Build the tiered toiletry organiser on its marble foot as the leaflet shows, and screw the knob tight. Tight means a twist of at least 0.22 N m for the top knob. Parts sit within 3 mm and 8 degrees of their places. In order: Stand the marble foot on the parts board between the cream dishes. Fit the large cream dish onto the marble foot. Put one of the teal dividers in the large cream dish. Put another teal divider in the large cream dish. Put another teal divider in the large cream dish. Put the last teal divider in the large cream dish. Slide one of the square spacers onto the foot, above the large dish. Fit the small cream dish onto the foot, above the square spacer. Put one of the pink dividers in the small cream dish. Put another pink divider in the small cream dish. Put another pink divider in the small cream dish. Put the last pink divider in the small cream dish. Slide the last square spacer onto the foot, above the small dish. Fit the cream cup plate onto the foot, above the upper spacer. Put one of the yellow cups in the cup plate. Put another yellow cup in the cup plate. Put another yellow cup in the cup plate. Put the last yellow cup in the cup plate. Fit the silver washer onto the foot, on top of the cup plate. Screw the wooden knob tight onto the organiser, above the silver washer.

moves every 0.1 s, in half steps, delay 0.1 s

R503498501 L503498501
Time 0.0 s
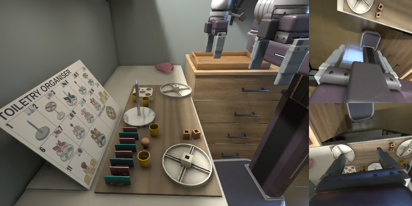C532 R563546420501600500502500400094e601434439 L571539341500600499498501600094e613428354

B503503499
B512510497
R499500498 B523520493
L491504494 B532528490
B539534489
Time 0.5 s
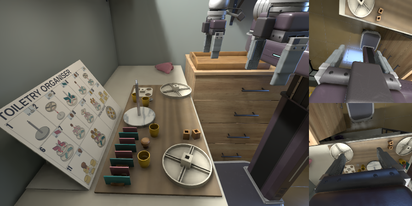C532 R555546415500600500500500400094e593434432 L562538335500600499500501600094e603428346

B543537488
B543537487
B539534488
B533529491
B524521493
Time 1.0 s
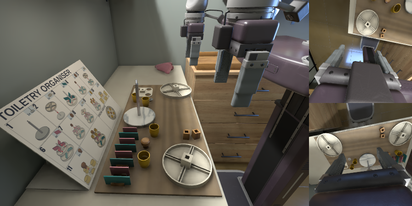C532 R532546398501600500496500400094e573433415 L535539318501600500504500600094e579428329

B513512496
hold
hold
hold
hold
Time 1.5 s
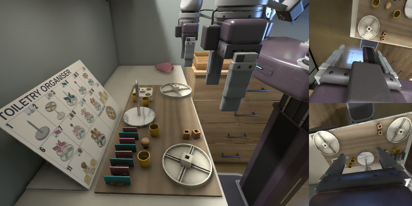C532 R531546397501600500495500400094e570433412 L533538317500600499505501600094e575428327

hold
hold
hold
hold
hold
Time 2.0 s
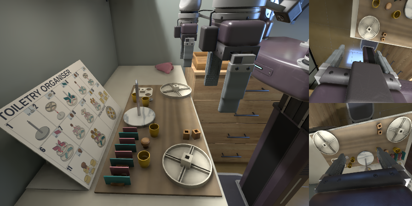C532 R530546396501600500495500400094e569434412 L532539316500600500504500600094e575428326

R489500502499500503460
R469504501500500507460
R442508500500502512460
R422512501501502516478
R410512502500502519500
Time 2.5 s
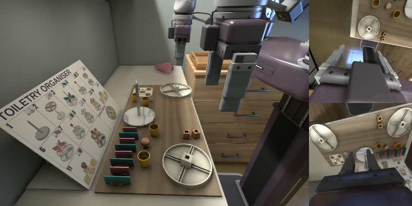C532 R518548396493600501495500400032e564437411 L532539316500600500504500600094e575428326

R405512501502502521500
R400512501502502521500
R400512501502502521500
R405516501503502522500
R412520501502502521500
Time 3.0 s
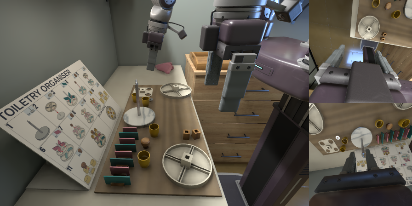C532 R491553396476597503493501400032e551446409 L532539316500600499504501600094e575428326

R432524502499502517500
R451526501500502514500
R472524501
R488516500
R498506501
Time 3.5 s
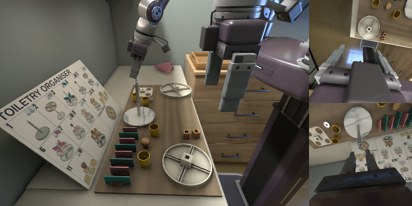C532 R479560396468595503491500400032e544454408 L532539316500600500504500600094e575428326

hold
hold
hold
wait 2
R504498502
hold
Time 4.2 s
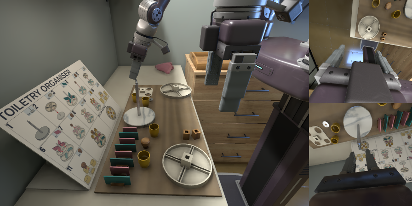C532 R479560396468595503491500400032e544454408 L532539316500600500504500600094e575428326

hold
R503498501
hold
R503500501
R501508502501502502500
R501520502501504502500
R501534502500504500500
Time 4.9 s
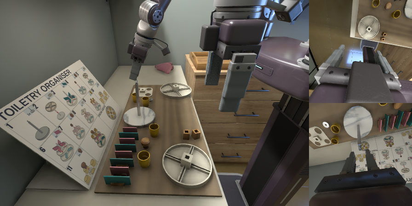C532 R479562396467594504490501401032e543456407 L532539316500600500504500600094e575428326

R501544502
R501550502
R503552501
R504544502
R504532502
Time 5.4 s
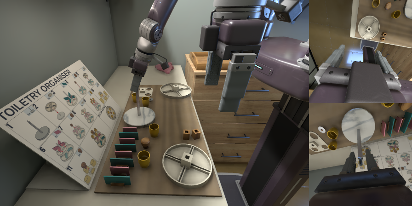C532 R479576396468595504489501401032e538465406 L532539316500600500504500600094e575428326

R503520501
R501512502
hold
hold
R503498501
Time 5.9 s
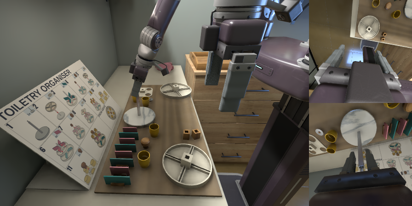C532 R479579396468595504489501401032e537468406 L532539316500600500504500600094e575428326

R503498501500500500468
hold
hold
hold
R502498503498500501500
hold
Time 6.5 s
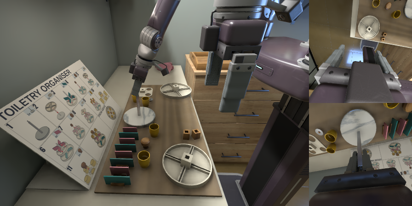C532 R479579396468595504489501401016e537468405 L532539316500600500504500600094e575428326

hold
R502498503500500500516
hold
hold
hold
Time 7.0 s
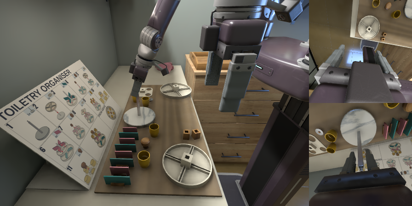C532 R479579396468595504489501401032e537468406 L532539316500600500504500600094e575428326

R503492501
R504480499
R504460499
R503436501
R503430501
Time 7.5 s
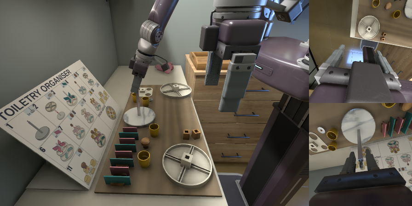C532 R479571396467594504489501401032e540462406 L532539316500600500504500600094e575428326

R503436501
R503450501
R502466499
R503484501
R501492502
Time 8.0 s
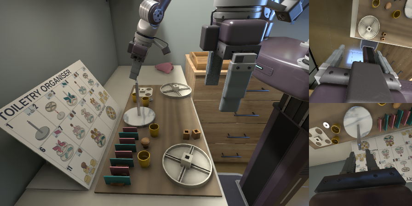C532 R479559396467594504489501401032e544454407 L532539316500600500504500600094e575428326

hold
hold
hold
R501502502
R499506503
R501504502498502501500
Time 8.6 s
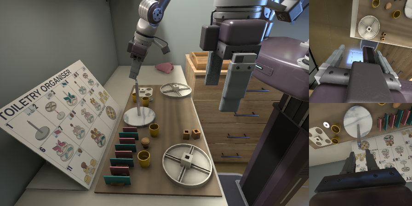C532 R479560396468594504489501401032e544455408 L532539316500600500504500600094e575428326

hold
R503498501500500500500
hold
hold
R501510502
R501524502500502500500
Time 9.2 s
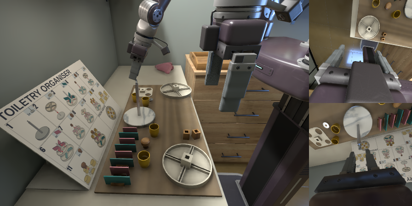C532 R479561396467594504489500401032e543456407 L532539316500600500504500600094e575428326

R501536502
R501542502
R504548502
R503550501
R503544501
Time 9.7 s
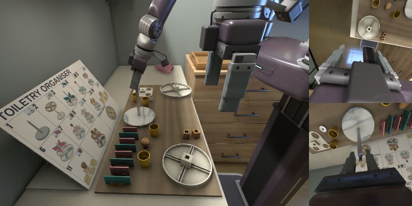C532 R479574396468595505488501401032e539464406 L532539316500600500504500600094e575428326

R501532502
R501520502
R503512501
hold
hold
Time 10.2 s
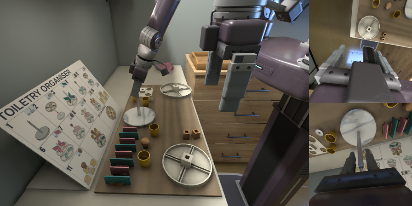C532 R479580396468595504488500401032e537469405 L532539316500600500504500600094e575428326

hold
R502498503501500502468
hold
R503498501
hold
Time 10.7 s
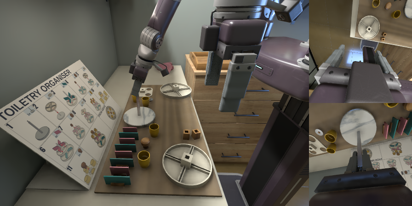C532 R479579396467594505488501401016e537469405 L532539316500600500504500600094e575428326

hold
hold
R504498502498500501516
hold
hold
R501498502
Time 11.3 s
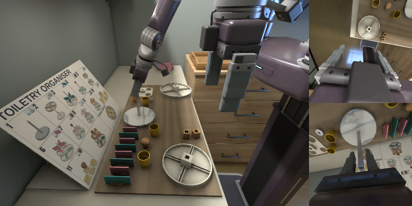C532 R479579396467594505488501401032e537469405 L532539316500600500504500600094e575428326

R500492500
R500480500
R503460501
R506440501
R503432501
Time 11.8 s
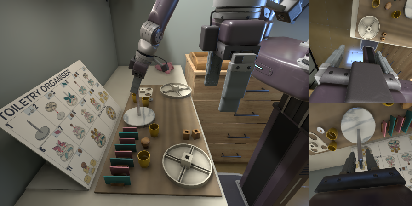C532 R479571396466594504488500401032e540462406 L532539316500600500504500600094e575428326

R503438501
R502452499502500499500
R500468500
R501484502
R501492502
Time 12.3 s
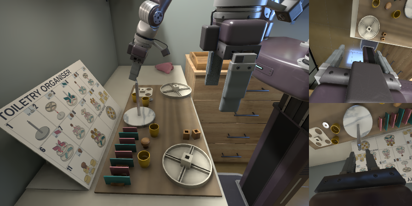C532 R478560396467594505488501401032e544455407 L532539316500600500504500600094e575428326

hold
hold
R504498502
R504500502497500499500
hold
hold
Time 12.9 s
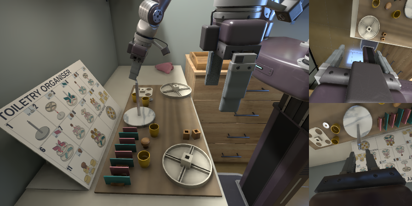C532 R479560396467594504488500401032e544455408 L532539316500600500504500600094e575428326

hold
R503510501
R503522501500502500500
R501534502
R502544503
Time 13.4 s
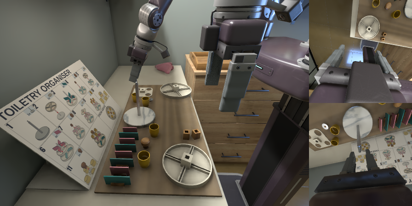C532 R479565396467594504487500401032e542458407 L532539316500600500504500600094e575428326

R502550503
R503550501
R503544501
R503532501
R503520501
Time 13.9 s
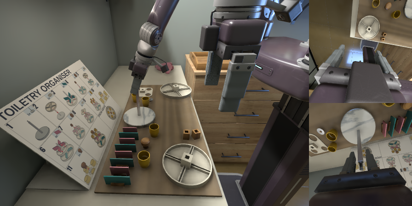C532 R479578396468595505487500401032e538467406 L532539316500600500504500600094e575428326

R501510502
hold
R503500501
hold
R503498501500500500468
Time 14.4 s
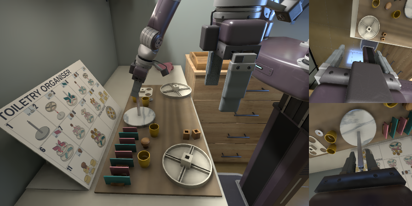C532 R479580396467594504487500401032e537469405 L532539316500600500504500600094e575428326

hold
hold
R502498503
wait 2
R502498503500500500516
hold
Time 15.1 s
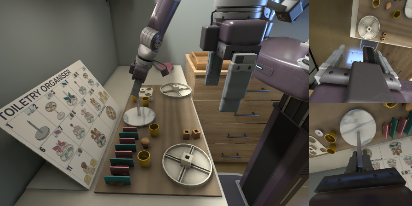C532 R479580396468594505487500401018e537469405 L532539316500600500504500600094e575428326

hold
hold
R503492501
R503480501
R503460501
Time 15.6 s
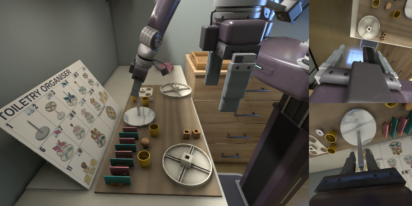C532 R479578396468594505487500401032e538467406 L532539316500600500504500600094e575428326

R503438501
R502430499
R502438499
R503452501
R501468502
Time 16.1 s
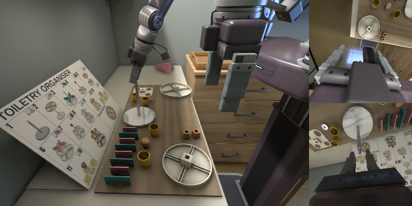C532 R479562396467594504487500401032e543456407 L532539316500600500504500600094e575428326

R503484501
hold
R501496502
hold
hold
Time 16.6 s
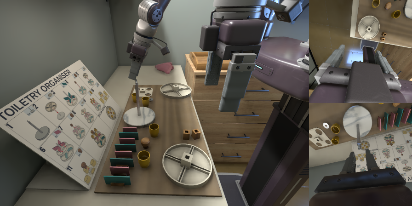C532 R478560396468594505487500401032e544455407 L532539316500600500504500600094e575428326

hold
R504500502
R504502502
hold
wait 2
R501510502
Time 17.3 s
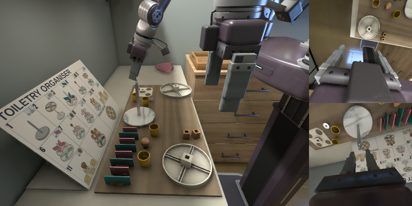C532 R479560396468594505487500401032e544455407 L532539316500600500504500600094e575428326

R502522503
R504534502
R503544501
R500550500
R503552501
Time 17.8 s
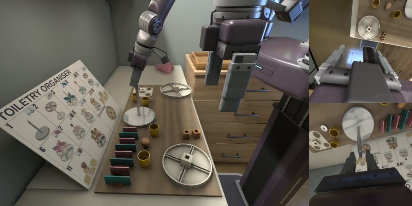C532 R479571396468595505487501401032e540462406 L532539316500600500504500600094e575428326

R503542501e480528494 Le500502500
R503532501
R504522502
R502512503
hold
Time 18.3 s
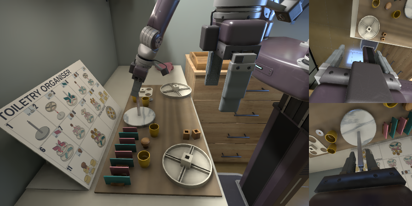C532 R479580396468595505487500401032e536468405 L532539316500600500504500600094e575428327

R503500501
hold
R503498501500498500468
hold
hold
hold
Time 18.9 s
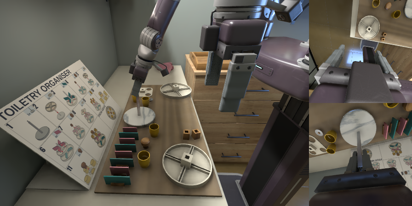C532 R479580396468595505488501401016e536468405 L532539316500600500504500600094e575428326

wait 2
R502498503498502501516
hold
R502498503500500500500
hold
R503492501
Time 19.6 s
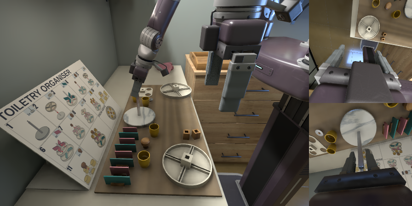C532 R479580397468594505488500401032e536468405 L532539316500600499504500600094e575428327

R502480499
R502460499
R502438499
R504432499
R503438501500498500500
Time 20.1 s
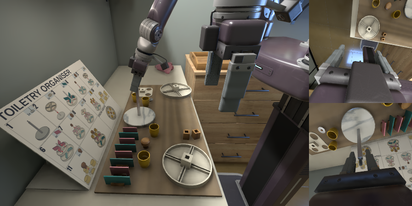C532 R478569396467594504488500401032e540460406 L532539316500600500504500600094e575428326

R500452500
R501470502
R501482502
hold
hold
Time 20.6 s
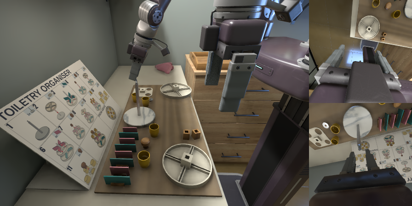C532 R478560396467594504488500401032e543455407 L532539316500600500504500600094e575428326

hold
R503508501500500493500
R506518501498500487500
R506530501498502482500
R508538502497502478500
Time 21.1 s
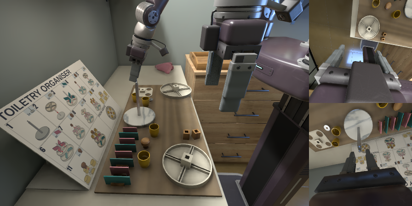C532 R479564396476597504488501401032e540458407 L532539316500600500504500600094e575428326

R510542501496500476500
R510540501497500481500
R507536500498500487500
R506528501497500492500
R504520502
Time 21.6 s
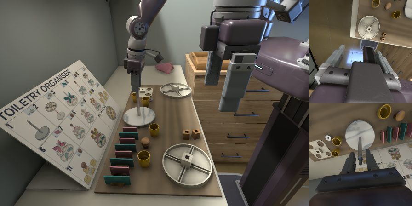C532 R481575396492600501488501401032e533468407 L532539316500600500504500600094e575428327

R501512502499502498500
R503506501
hold
hold
R501498502501500502468
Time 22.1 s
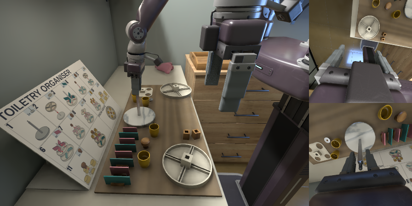C532 R481577396493600501487500401032e532470407 L532539316500600500504500600094e575428326

hold
hold
hold
R502498503500500500500
hold
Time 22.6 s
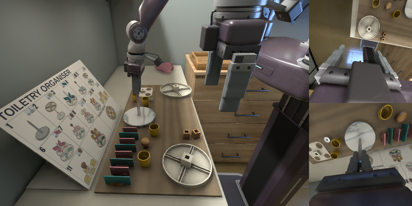C532 R481577396493600501488500401012e532470407 L532539316500600500504500600094e575428326

hold
hold
hold
R502486503
R507472503
R519464504500506500500
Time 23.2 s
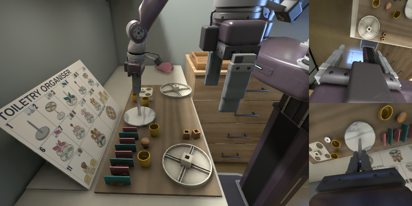C532 R481575396493600502487501401012e533469407 L532539316500600500504500600094e575428327

R539464505498510501500
R560468508500510500500
R570478509502510499500
R573490509501512497500
R571498510501512497500
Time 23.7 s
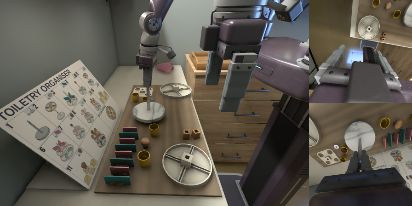C532 R496571398492600502477500403012e541457408 L532539316500600500504500600094e576428326

R573500512501510497500
R573500512501508497500
R570502512501510497500
R564506510502510499500
R549508506502506496500
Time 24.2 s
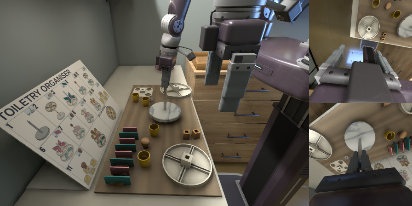C532 R515573401492600503467500405012e547452408 L532539316500600500504500600094e575428326

R530508502
R514508503500502500500
R504504502
R504500499499500498500
hold
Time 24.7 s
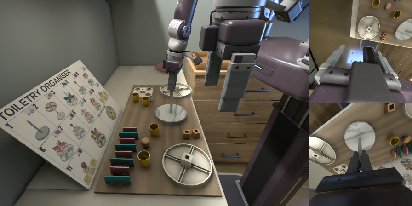C532 R518577401493600503466501406012e547454407 L532539316500600500504500600094e575428326

hold
hold
R503500501500500500512
hold
hold
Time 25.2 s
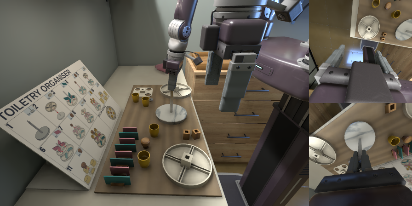C532 R518577401492600503466500406024e547454407 L532539316500600500504500600094e575428326

hold
hold
hold
hold
R504482499
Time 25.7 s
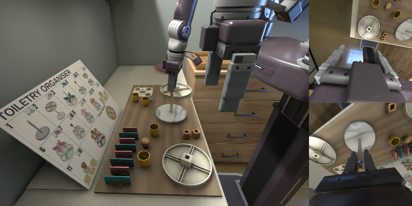C532 R518577401493600503466501406024e547454407 L532539316500600500504500600094e575428326

R504460499
R507432500
R510410501500498500500
R512406504498492497500
R515416512497482492500
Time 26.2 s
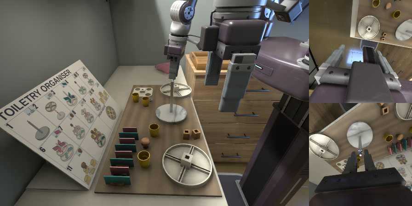C532 R520558401493600502469500405024e558441411 L532539316500600500504500600094e575428326

R516446528498466487500
R518478546498452479526
R520514559500438474500
R521542568503430472500
R522558574507428471500
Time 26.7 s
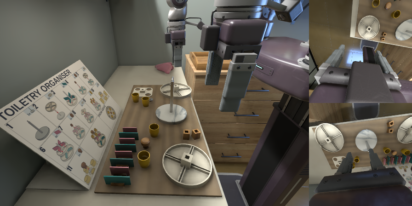C532 R525555414511599502517500401050e557440418 L532539316500600500504500600094e575428326

R522560577510428472500
R520560578514426474500
R519560576519426478500
R516560578523426480500
R514560579527426482500
